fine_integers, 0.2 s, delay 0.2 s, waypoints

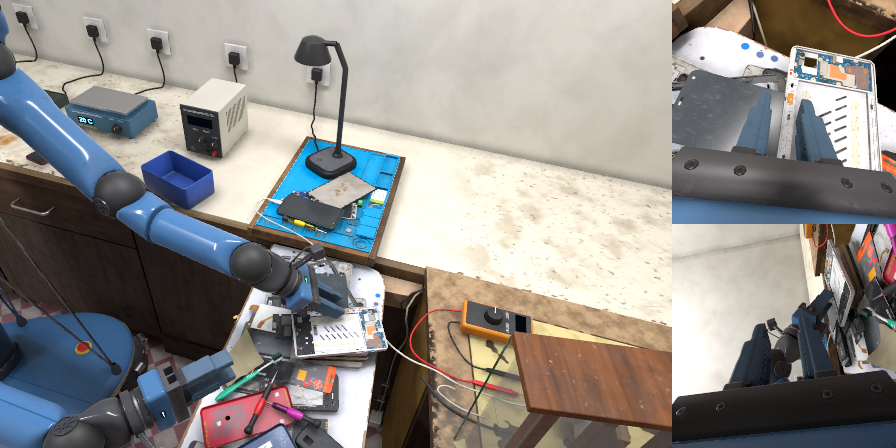R 727 -102 160, 64 77 1, 3 -1 -100, 30. L 849 156 61, 69 32 -65, 42 -91 -1, 28. Camera 960 -459 838, -15 74 -66, 96 27 8
72709,-10154,15977,-14986,5236,-5674,3048,84869,15632,6147,-26308,-5643,-12116,2816

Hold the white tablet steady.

72696,-10169,16052,-15014,5294,-5619,3048,84934,15606,6116,-26315,-5637,-12107,16
